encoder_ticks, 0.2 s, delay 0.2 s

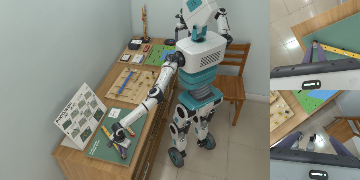R joints 109 37 -89 105 -72 98 -111, 417 -144 331, 0 0 -100, 0 -100 0, 128. L joints 99 132 -119 39 -77 72 26, -178 764 66, 0 -1 -100, 87 50 0, 18. Torso joints 390. Base. Camera -998 996 1344, 69 -31 -66, -47 -88 -8
3290,2472,1039,3243,1231,3167,788,128,3178,3553,699,2491,1177,2869,2343,18,390,0,0,2048

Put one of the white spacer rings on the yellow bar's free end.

3290,2472,1039,3243,1232,3167,788,128,3181,3553,694,2493,1175,2864,2345,12,390,0,0,2048
